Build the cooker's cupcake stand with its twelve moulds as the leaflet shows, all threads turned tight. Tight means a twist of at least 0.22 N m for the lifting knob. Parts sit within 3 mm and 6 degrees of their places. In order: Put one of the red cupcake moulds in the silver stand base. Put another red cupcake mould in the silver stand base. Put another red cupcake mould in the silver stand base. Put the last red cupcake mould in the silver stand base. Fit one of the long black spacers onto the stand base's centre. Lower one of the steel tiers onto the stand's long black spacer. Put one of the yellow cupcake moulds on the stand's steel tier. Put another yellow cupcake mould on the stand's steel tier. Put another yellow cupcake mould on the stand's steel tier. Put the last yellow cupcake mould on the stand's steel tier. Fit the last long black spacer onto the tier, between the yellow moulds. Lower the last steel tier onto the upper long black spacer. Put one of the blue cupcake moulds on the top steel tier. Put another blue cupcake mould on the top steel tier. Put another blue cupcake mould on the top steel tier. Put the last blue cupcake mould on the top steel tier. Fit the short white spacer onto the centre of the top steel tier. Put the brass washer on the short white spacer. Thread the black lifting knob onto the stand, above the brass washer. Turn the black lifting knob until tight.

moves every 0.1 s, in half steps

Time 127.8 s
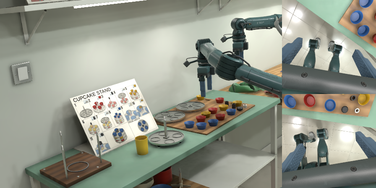C515 R619600724499600500539501592110e694550736 L565613659500600500538500592110e577570586

hold
R500494500 L500494500
R500482500e500482500 L500480500e500482500
R500464500e500464500 L500464500e500464500
R500452500e500454500 L500452500e500454500
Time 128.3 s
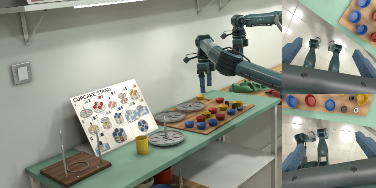C515 R619594724499600500539501592110e694546736 L565607658500600500538500592110e577566586

R500448500e499454498 L500450500e501454502
R500452500e499456498 L500452500e501454502
R500460500e500458500 L500460500e500458500
R500474500e500462503 L500474500e496464498
R500490500 L500490500
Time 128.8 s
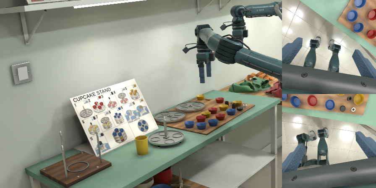C515 R619584724499600500539501592110e694535736 L565597658500600500538500592110e577554586

hold
hold
hold
hold
hold
R502500503500502500500
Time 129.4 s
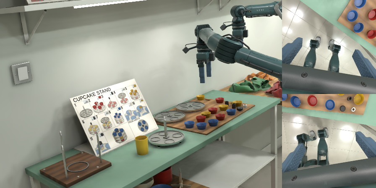C515 R619584724499600500539501592110e694534736 L565597658500600500538500592110e577554585

R506504511502506499500e508498497
R513510520502510499500e514494495
R519514528503516498500e521492491
R525518536504520499500e527492489
R532522544504524499500e533492487
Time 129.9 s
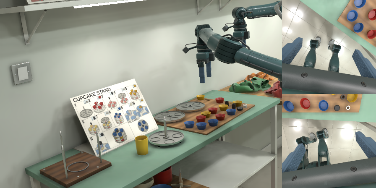C515 R623587730500600502550498587110e698533734 L565597658500600500538500592110e577554586

R541524549503528498500e537490486
R548526552502532499500e541492484
R553526552503532500500e545494483
R558528551501532502500e546496482
R558530546500532500500e544498481
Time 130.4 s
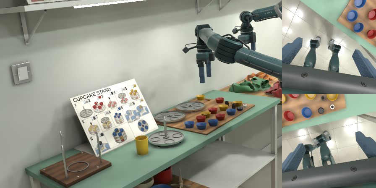C515 R636594744501600503572497569110e710532730 L565597658500600500538500592110e577554585

R559530540498532501500e541500484
R556528533498530501500e539502485
R551524526498526501500e535502486
R542522521497520500500e526504488
R532518515497514500500e520502490
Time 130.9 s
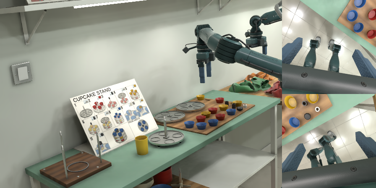C515 R651601752500600501587499549110e720533726 L565597658500600500538500592110e577554586

R522512508498510501500
R511504504
R503502500500502500500
hold
hold
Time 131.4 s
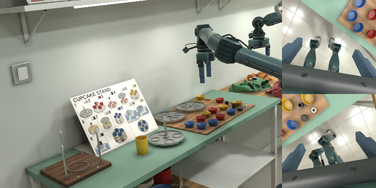C515 R654603754500600500590500544110e722533725 L565597658500600500538500592110e577554586

hold
B503501504
B513505516
B527511533
B540517549
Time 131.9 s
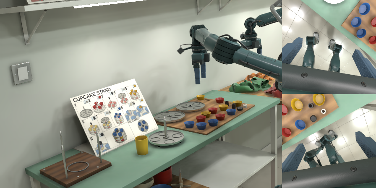C515 R637603752499600500586501550110e711533727 L555597651499600500532501595110e573554581

B548521559
B551522561
B547520557
B537516546
B523510530
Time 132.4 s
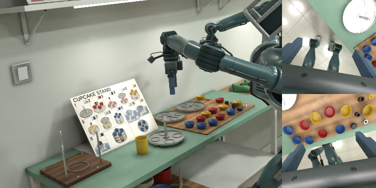C515 R585603738500600500575500567110e661533730 L524598623500600500513500599110e557554558

B509504512
hold
hold
hold
R497500499
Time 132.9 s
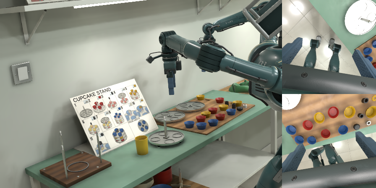C515 R583603738500600500574500567110e657533730 L524597622500600500512500599110e556554555

hold
hold
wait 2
E490501
E465504
E436507
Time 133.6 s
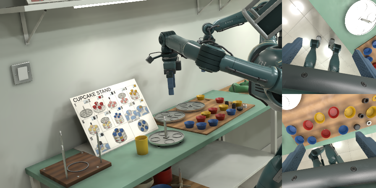C515 R583603738500600500574500567110e657533730 L524597622500600500512500599110e555554555

E418509
E420508
E444505
hold
hold
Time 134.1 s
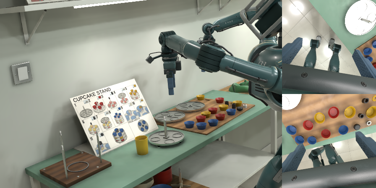C515 R583603738500600500574500567110e657533730 L524597622500600500512500599110e555554555

hold
hold
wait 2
R491532492501504501460e493520521 L514500474500498500500
R482568482503508503460e480530531 L528500449
R474598472506512503461 L535500436500494500500
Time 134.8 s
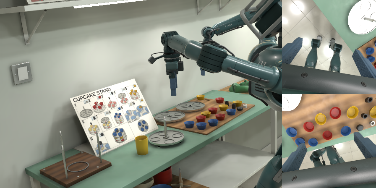C515 R582608737499600500575500566103e655536733 L526597619500600500511501599110e556553549

R470612470507516504500 L538502433500492500500
R469618469509518506500 L539500429500490500500
R467620468507520507500e408508510 L539500429499490499500
R469616469507520507500e395510503 L539500429500490497500
R469606469507518504500e390516498 L539502429500490497500
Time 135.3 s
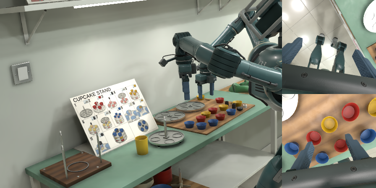C515 R573641728496600508586500551068e633539737 L538598598500600500502500600110e563554529

R464582465507512504500e400524493 L539500429500490500500
R460556461504508504500e421532498 L539500429500490500500
R462532459e442530499 L541500431499492499500
R469514466e463522500 L539500432499492499500
R482504482e483512500 L539502429499490499500
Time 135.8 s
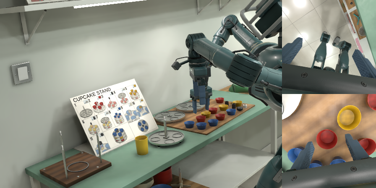C515 R564655718495599511589500545068e613546736 L548598580500600500494500600110e574558511

Re497502500 L539500429500490500500
R499500499 L539500432500492500500
L536500435499492499500
L529502445499494499500
L524502459
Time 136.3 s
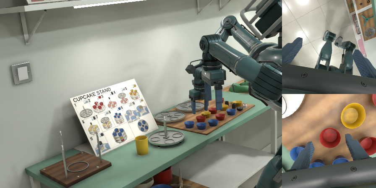C515 R563655717494599511589500546068e612546736 L558598563500600500486500599110e588565497

L514500477
hold
hold
hold
R501516499
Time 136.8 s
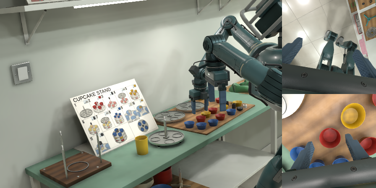C515 R563655717494599511589500546068e612546736 L560598559500600500486500599110e590567495

R503532497
R503538497
R501534499
R500526500
R500520500
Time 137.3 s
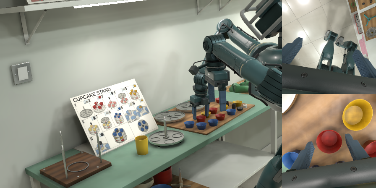C515 R564664716495599511589500546068e607550735 L560598559500600500486500599110e590567495

hold
hold
hold
R500500500500500500479
hold
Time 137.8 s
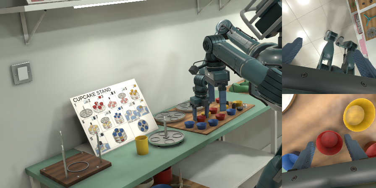C515 R564665716495599511589500546060e606551735 L560598559500600500486500599110e590567495

hold
hold
hold
hold
R500484500500500500493
R500454500500500500504
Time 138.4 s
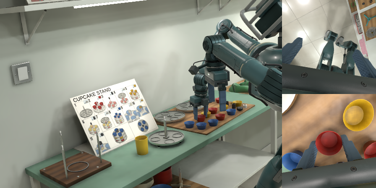C515 R564663716494599511589500546052e607550735 L560598559500600500486500599110e590567495

R499428496
R494418489
R484426479
R477442469e507488496
R480464472e499504501
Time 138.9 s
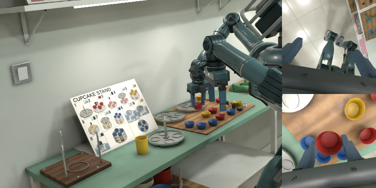C515 R560645712494599511589500546052e615543735 L560598559500600500486500599110e590567495

R490486487e499506504
Re500504503
R500500500
hold
hold
R500498506500502500500
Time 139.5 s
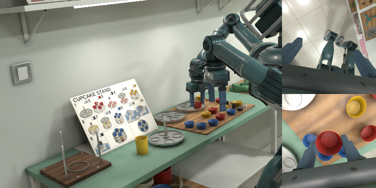C515 R559643710494599511589500545052e615544735 L560598559500600500486500599110e590567495

R501494513500504500500
R504490521500508500500
R507488530500510500500
R510486538500512500500
R514486545500516500500
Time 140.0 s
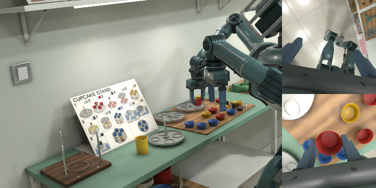C515 R561640717495599511592500539052e620545738 L560598559500600500486500599110e590567495

R517486551500518500500e543514520
R521486552501520499500e547518521
R527488552501522499500e551524522
R531494554501524499500e554532525
R534502548500524500500e554544528
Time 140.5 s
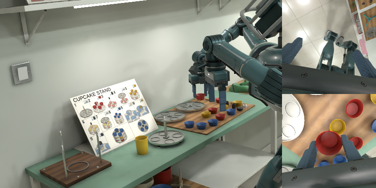C515 R567637731498599512598500520052e634551744 L560598559500600500486500599110e590567495

R531510537500522500500e550560529
R526516523501518499500e541576529
R518518510501512499500e530588527
R510516501503508500500e523594523
R506514497503506500500e514600517
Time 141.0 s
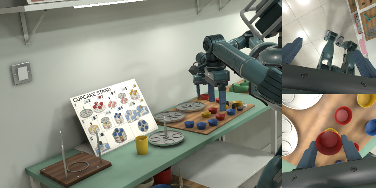C515 R573641736499599512600500505052e644572751 L560598559500600500486500599110e590567495

R504512496500504500500e507600510
R503510494e501570504
R500510492e497540500 Le503498500
R497512489e492528500
R494516483e486524500
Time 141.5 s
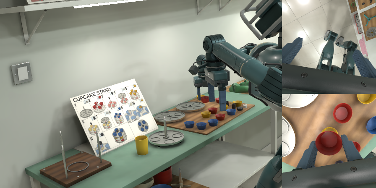C515 R573644735500599512600500504052e645589752 L560598559500600500486500599110e590566495

R489518475e480526500
R486518469500496500500e476528499
R480516463500494500500e465532496
R474512458500490500500e458532495
R470508453500488500500e455526495
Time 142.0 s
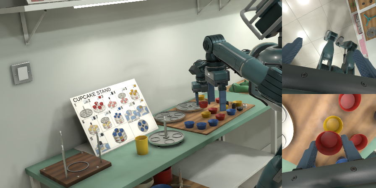C515 R570648727500599512600500507052e637597752 L560598559500600500486500599110e590566495

R469504449500486500500e450520493
R466498446500484500500e445518490
R464494448499482501500e441510486
R464488451499480501500e445502488
R466484452500480500500e443496486
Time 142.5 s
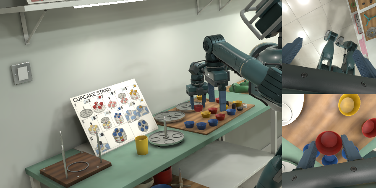C515 R560648712497599512597500524052e622600749 L560598559500600500486500599110e590566495

R467482453500482500500e445490485
R470480459500482500500e450486485
R473478465499484501500e460490486
R477478469499486501500e465486487
R480480475500488500500e470484490
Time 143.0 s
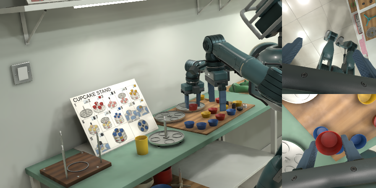C515 R552642701495599511592500538052e610597745 L560598559500600500486500599110e590566495

R484480479500490500500e472482489
R486482483500492500500e482488493
R490488487500494500500e486490494
R494494492500496500500
R497496497
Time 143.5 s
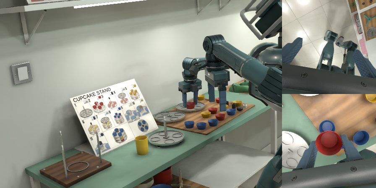C515 R549639697495599511589500545052e605594743 L560598559500600500486500599110e590567495

hold
hold
hold
R489492475
R476486445
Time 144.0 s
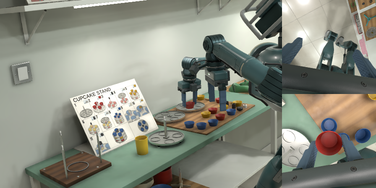C515 R547637693494599511589500545052e603594742 L560598559500600500486500599110e590566495

R463506415
R453532397500502500500
R449544387
R446546390499504501500
R442550406
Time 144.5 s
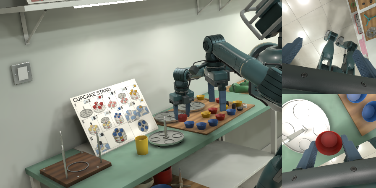C515 R534646666495599511590499543052e581599723 L560598559500600500486500599110e590566495

R436552425499502501500
R432542452499502501500
R435528472
R449516475
R464508470
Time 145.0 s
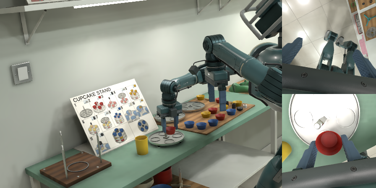C515 R519654655496599511591500542052e571602706 L560598559500600500486500599110e590566495

R482504482501500501500
R494500494
hold
R500500500
R500504500
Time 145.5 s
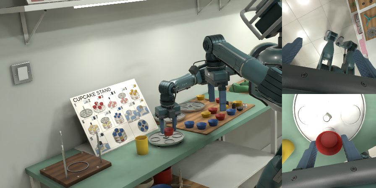C515 R517655652495599511591500542052e570602703 L560598559500600500486500599110e590566495

R501516499
R500528497
R500534497
R501532499
R500524500
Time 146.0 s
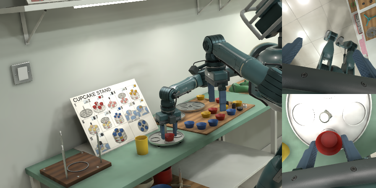C515 R517662652495599511591500542052e570605702 L560598559500600500486500599110e590566495

R500516500
R500508500
hold
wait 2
R500500500500500500511
hold
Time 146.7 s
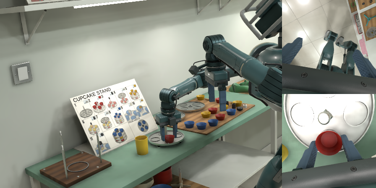C515 R517664652495599511591500542054e570606702 L560598559500600500486500599110e590566495

hold
hold
R500482500
R500450500
R513426513500504500500
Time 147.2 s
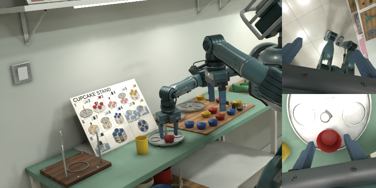C515 R517659652495599511591500542063e570604702 L560598559500600500486500599110e590566495

R537418534499508499500
R563436556496514499500
R582468573496518499500
R591494582496520499505
R594504584496520496500
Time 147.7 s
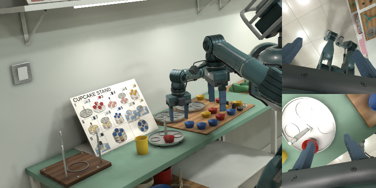C515 R534646667496600509596501530067e580600722 L560598559500600500486500599110e590566495

R595508583496522496500
R597508584494522497500
R597508584494522497500
R597508584494520497500
R595508583496520499500
